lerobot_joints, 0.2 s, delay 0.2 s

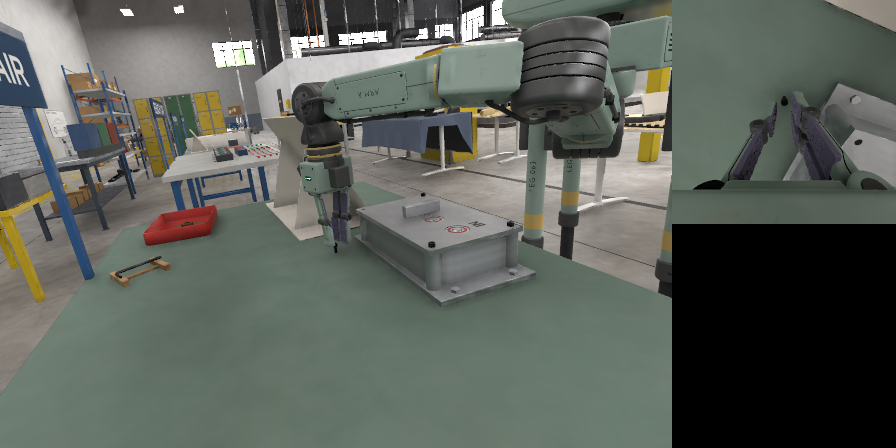R joints -17 108 88 99 73 89 10, 646 -287 899, 0 0 -100, -100 5 0, 18. Torso joints 614. Base. Camera 1070 247 1139, -60 -74 -30, -75 65 -12
{"j1.pos": -16.7, "j2.pos": 107.6, "j3.pos": 88.4, "j4.pos": 99.1, "j5.pos": 72.5, "j6.pos": 88.9, "j7.pos": 10.4, "grip.pos": 15, "t1.pos": 614.1, "forward.pos": 0.0, "left.pos": 0.0, "turn_left.pos": 0.0}

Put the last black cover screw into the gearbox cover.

{"j1.pos": -16.8, "j2.pos": 107.0, "j3.pos": 89.1, "j4.pos": 99.7, "j5.pos": 73.2, "j6.pos": 88.2, "j7.pos": 10.2, "grip.pos": 15, "t1.pos": 614.1, "forward.pos": 0.0, "left.pos": 0.0, "turn_left.pos": 0.0}
